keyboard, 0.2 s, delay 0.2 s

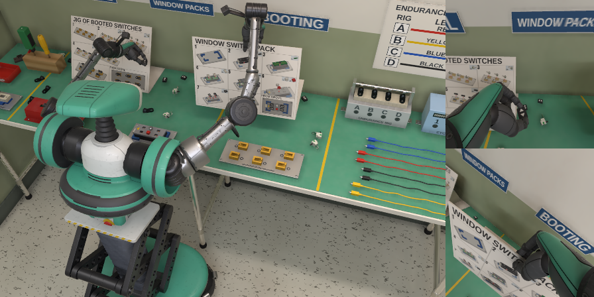R 31 963 1348, -18 98 -9, 14 11 98, 0, tips 16 37 124, 21 50 126, 5 48 122, -12 46 121, -27 49 110. L -406 1134 1523, 57 82 1, 3 0 -100, 11, tips 16 -28 124, 15 -63 126, 7 -45 63, -10 -42 56, -22 -41 51. Base. Camera 1338, -4 75 66, 100 6 0

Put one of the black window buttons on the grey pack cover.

R> a24 f5 w9 L> x11
